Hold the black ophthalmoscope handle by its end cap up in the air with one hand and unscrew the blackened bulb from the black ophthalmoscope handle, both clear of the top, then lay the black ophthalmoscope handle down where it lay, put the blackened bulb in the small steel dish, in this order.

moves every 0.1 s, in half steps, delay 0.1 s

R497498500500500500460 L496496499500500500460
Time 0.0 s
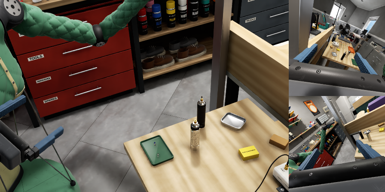C538 R433614386556507582576536445110e343721347 L530616552545507411412486455110e418694636

R504498504503502506460 L496502490500500500460
R514502511507504515460 L497512477503500500460
R531506522510508530460 L496526455507500501466
R547510535513514541460 L495540436510498501500
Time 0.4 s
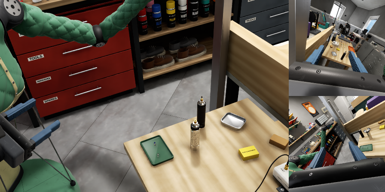C538 R437615389557510581569547445048e343718345 L530619547545509411412486454062e418695636

R559512543516518546470e522464469 L493550421511498503500
R566514547516520549500e535462473 L492556414514498503500
R572514553516524549500e549458475 L492560411514498503500
R573514554515526548500e558458481 L492560411514500503500
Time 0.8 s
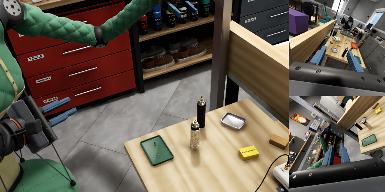C538 R451618399563522575540573444018e349710339 L529631530546518413413489452062e420696633

R573514554516528546500e568462490 L490560410513500504500e523518461
R574514555518530548500e578464503 L492560408514498503500e526520456
R574516555518532545500 L492560411514498503500
R576514557519534544500 L492560408514498503500
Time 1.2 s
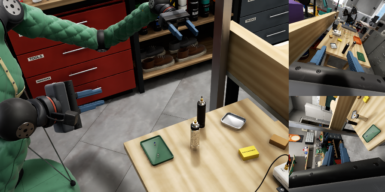C538 R467622410567536565502587450018e364703338 L528645511546528416414492450062e424699626

R574514555520534542500 L492560411514498503500
R573514557520536542500 L490560410514500503500
R573514557519538538500e596486557 L492558411513500504500
R573514557518538537500e594488566 L492558411511498503500
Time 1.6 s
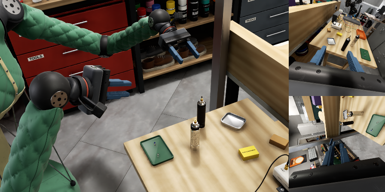C538 R483626422570548553465588467018e383698346 L527658492546537419414495449062e429703616

R574514555520540536500 L492560411514498503500
R573512554520542534500 L492560411514498503500
R569512553522542532500 L492556414514498503500
R563512550522544529500 L490554415513498501500
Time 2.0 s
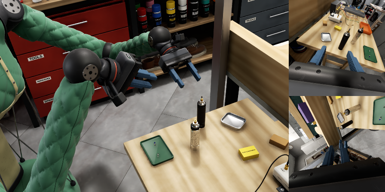C538 R498629433570558541439579493018e401695361 L526671473546545423415498448062e433707603

R552508539519538524500 L493542432510500501500
R536504529513528515500 L494530452507500501500e511516452
R520502517507516510500 L494514472
L496506487
